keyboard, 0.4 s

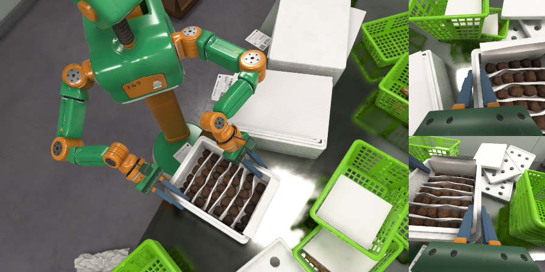R -149 827 163, 71 53 -46, -54 0 -84, 16. L 79 827 250, 54 77 -34, -54 1 -84, 16. Camera 1011, -9 91 40, 99 10 0

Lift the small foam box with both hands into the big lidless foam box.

R> d43 r22 w58 q3 x7 L> d37 r22 w72 q3 x8
